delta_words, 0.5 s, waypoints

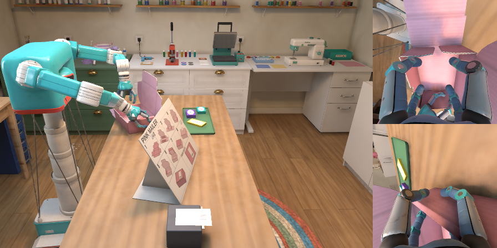R -215 724 1530, 69 68 24, -68 50 53, 34, tips 0 -23 123, 24 0 123, 0 24 124, -23 0 123. L -345 662 1683, 6 99 -8, 31 6 95, 73, tips 0 44 123, 41 0 123, 0 -42 123, -42 0 123. Base. Camera 773, 0 43 90, 100 -1 0

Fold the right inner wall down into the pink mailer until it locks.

R down 2 near 1 tipaway 0 close 1t500501500i500500501m500499499r500500499 L right 28 down 35 near 29 tipaway 5 ccw 4 tipleft 3 open 6t500502500i505500500m500496500r495500500 B500500500
